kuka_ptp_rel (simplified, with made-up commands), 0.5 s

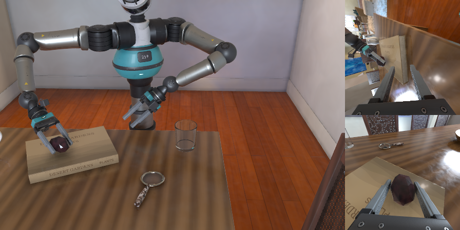R joints 86 112 -124 104 -14 24 -103, 310 -427 929, 74 34 -58, 42 -91 0, 64. L joints 82 27 -117 122 -142 17 -57, 262 -144 947, -2 -82 -58, 1 58 -82, 43. Torso joints 294. Camera 1432 -488 1611, -80 37 -47, 42 91 0

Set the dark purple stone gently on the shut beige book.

R: PTP_REL {A1 2.18, A2 1.14, A3 -2.63, A4 -3.72, A5 1.21, A6 3.29, A7 -2.59}
R: GRIP(53.6)
